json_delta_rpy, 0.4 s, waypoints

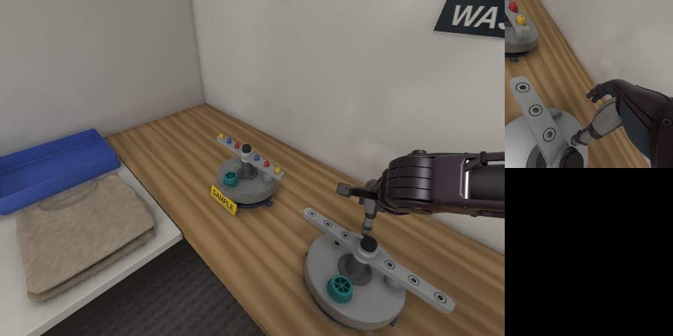R 503 2 168, 0 0 -100, 99 14 0, 69, tips 10 -1 105, 20 81 105, 5 81 106, -9 34 55, -18 33 50. Base. Camera 124 44 539, 66 40 -63, 52 -85 0

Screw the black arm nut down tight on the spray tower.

{"arm": {"position": {"x": -28.8, "y": 8.1, "z": -0.1}, "rotation": {"roll": 0.1, "pitch": 0.0, "yaw": -0.1}, "grip": 0.87, "thumb": {"thumb_x": 2.4, "thumb_y": -0.7, "thumb_z": 0.1}, "middle": {"middle_x": 0.0, "middle_y": 0.2, "middle_z": 0.0}, "little": {"little_x": 0.3, "little_y": 0.0, "little_z": 0.1}}, "base": {"forward": 0.0, "left": 0.1, "turn_left": 0.0}}
